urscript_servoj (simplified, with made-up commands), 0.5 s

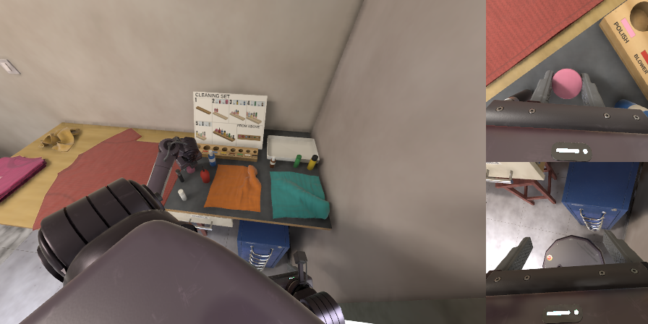R joints -43 1 -21 131 -36 -65 5, 243 26 46, 20 52 -83, 73 -65 -23, 110. L joints -7 27 39 93 -61 -81 -73, 366 599 38, 7 42 -91, 99 -16 0, 41. Torso joints 840. Base. Head 38 48. Camera 114 51 669, 52 41 -75, 62 -79 0
right: servoj([-0.7464, 0.0241, -0.3579, 2.2947, -0.6318, -1.1385, 0.0953])
right: rq_move(0)
left: servoj([-0.1194, 0.4680, 0.6830, 1.6181, -1.0589, -1.4212, -1.2806])
left: rq_move(161)
set_torso([0.840])
set_base([0.000, 0.000, 0.0000])
set_head([0.6667, 0.8407])

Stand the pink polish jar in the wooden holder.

right: servoj([-0.7453, 0.0257, -0.3603, 2.2943, -0.6283, -1.1390, 0.0949])
left: servoj([0.0043, 0.4609, 0.7579, 1.5827, -1.1788, -1.4674, -1.3749])
left: rq_move(172)
set_base([0.000, 0.000, -0.0001])
